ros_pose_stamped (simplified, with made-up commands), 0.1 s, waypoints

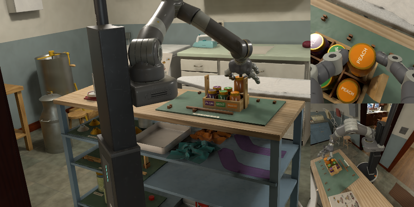R 657 188 170, 41 62 -67, 84 -55 1, 40, tips 0 -33 175, 30 94 176, 0 30 178, -30 94 176. Base. Camera -437 -1302 645, 35 88 -31, 92 -40 -8
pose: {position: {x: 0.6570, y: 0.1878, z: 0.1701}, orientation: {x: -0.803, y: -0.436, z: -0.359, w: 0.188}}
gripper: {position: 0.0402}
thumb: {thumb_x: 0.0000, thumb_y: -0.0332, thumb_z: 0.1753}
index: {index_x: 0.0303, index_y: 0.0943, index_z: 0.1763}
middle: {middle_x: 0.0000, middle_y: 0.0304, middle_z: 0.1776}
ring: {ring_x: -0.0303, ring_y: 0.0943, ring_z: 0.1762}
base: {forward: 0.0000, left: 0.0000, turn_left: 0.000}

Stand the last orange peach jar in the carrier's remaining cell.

pose: {position: {x: 0.6569, y: 0.1879, z: 0.1502}, orientation: {x: -0.803, y: -0.436, z: -0.360, w: 0.188}}
gripper: {position: 0.0249}
thumb: {thumb_x: 0.0000, thumb_y: -0.0166, thumb_z: 0.1703}
index: {index_x: 0.0303, index_y: 0.0940, index_z: 0.1765}
middle: {middle_x: 0.0000, middle_y: 0.0058, middle_z: 0.1696}
ring: {ring_x: -0.0303, ring_y: 0.0943, ring_z: 0.1760}
base: {forward: 0.0001, left: 0.0000, turn_left: -0.001}
